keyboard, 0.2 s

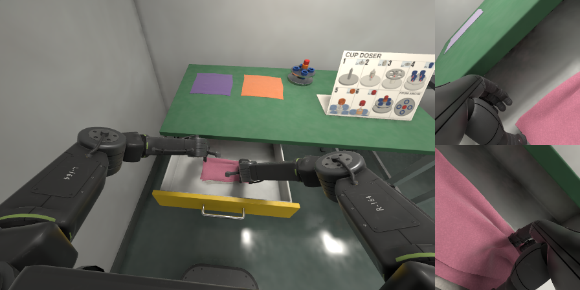R 114 717 423, 0 100 0, 10 0 100, 81, tips 12 -7 104, 18 85 106, 4 87 105, -11 86 102, -23 84 88. L -54 654 481, 0 100 0, -9 0 -100, 44, tips 13 -11 104, 18 -68 105, 3 -67 106, -10 -68 102, -23 -70 92. Base. Head 5 50. Camera 1441, 0 77 64, 100 0 0

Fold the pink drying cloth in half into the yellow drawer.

R> r4 x15 thumb 0 11 0 index 0 -7 0 middle 0 -4 -1 ring 0 -9 0 little 0 -10 5
